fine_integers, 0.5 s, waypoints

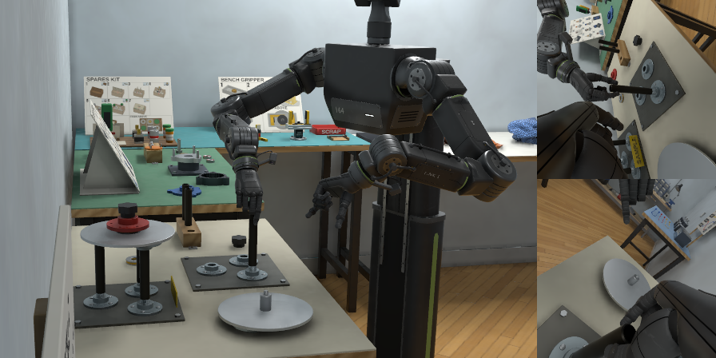R 507 60 155, 1 0 -100, 43 90 1, 13, tips 15 22 105, 14 58 106, 5 38 58, -8 35 52, -18 34 47. L 481 285 201, 57 0 -82, 0 100 0, 61, tips 13 11 103, 13 -89 104, 5 -37 63, -8 -34 56, -18 -33 50. Base. Camera 1575 1510 649, -59 -78 -21, -80 60 2
50652,6028,15514,6861,30615,83,1331,1543,2232,10540,1361,5834,10569,507,3812,5828,-819,3481,5154,-1833,3434,4720,48119,28520,20131,29,25290,27,6081,1270,1061,10321,1257,-8884,10381,479,-3676,6269,-841,-3372,5585,-1834,-3273,5027,0,0,0

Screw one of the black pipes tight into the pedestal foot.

50603,6025,15435,6866,30617,83,0,606,3520,10462,2295,4524,10370,502,3807,5831,-824,3481,5076,-1815,3434,4733,48125,28511,20131,29,25297,30,6130,1260,1028,10332,1298,-8901,10422,478,-3675,6260,-897,-3390,5584,-1812,-3248,5067,2,-1,-1
